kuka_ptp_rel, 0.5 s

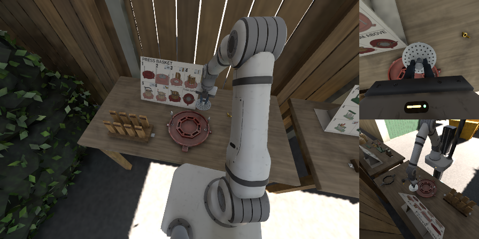R joints -15 39 103 0 38 22, 582 143 134, 1 1 -100, -12 -99 -1, 21. Torso joints 565. Base. Camera -7 166 784, 54 12 -83, 22 -98 0

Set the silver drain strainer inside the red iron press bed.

PTP_REL {A1 -10.54, A2 -8.18, A3 17.63, A4 0.04, A5 -9.47, A6 10.46}
GRIP(11.2)
